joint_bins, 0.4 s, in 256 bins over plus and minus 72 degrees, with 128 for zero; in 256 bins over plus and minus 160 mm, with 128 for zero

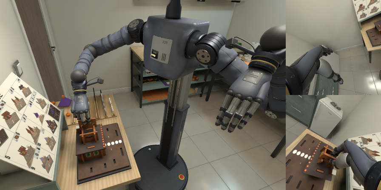R joints 54 46 -72 103 71 -47 -8, 506 -98 194, 1 6 -100, 50 86 5, 2, tips 15 37 124, 24 53 126, 6 55 125, -10 42 56, -22 41 52. L joints -22 57 73 139 86 -109 18, 288 426 448, 0 0 -100, -100 0 0, 96, tips 15 12 123, 21 -106 124, 4 -106 125, -13 -107 122, -28 -104 102. Torso joints 898. Base. Camera 720 514 731, -58 -61 -54, -73 68 3

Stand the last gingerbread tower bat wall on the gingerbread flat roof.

126 128 127 127 127 130 127 2 128 128 128 128 128 128 128 128 128 128 128 128 128 128 128 128 128 128 128 128 128 128 255 128 128 128 128 128 128 128 128 128 128 128 128 128 128 128 128 128 128 128
